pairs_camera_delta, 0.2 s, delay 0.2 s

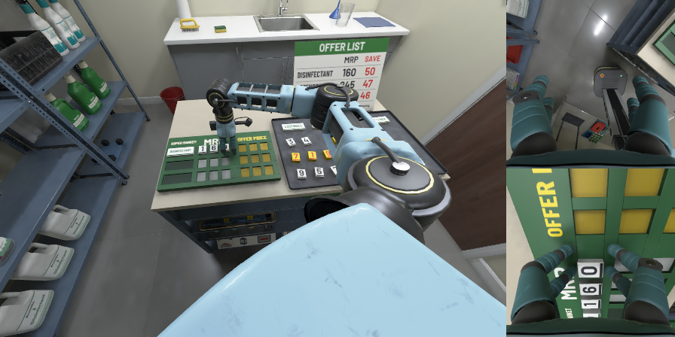R -94 -88 667, 0 58 81, 11 81 -58, 46, tips 19 -31 131, 19 31 131, -19 30 131, -19 -30 131. L -478 87 246, 0 58 81, 77 -52 37, 112, tips 19 66 131, 19 -66 131, -19 -66 131, -19 66 131. Base. Head -40 54. Camera 529, 0 -58 -81

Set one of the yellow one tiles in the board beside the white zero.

R: position x=+6 y=-13 z=-18 rotation rx=+0.0 ry=+0.0 rz=+0.0 grip=+1 thumb thumb_x=+0 thumb_y=+1 thumb_z=+0 index index_x=+0 index_y=+0 index_z=+0 middle middle_x=+0 middle_y=+1 middle_z=+1 ring ring_x=+0 ring_y=-1 ring_z=+0 | L: position x=+0 y=+0 z=+0 rotation rx=+0.0 ry=-0.1 rz=+0.0 | base forward=+0 left=+0 turn_left=+0.0
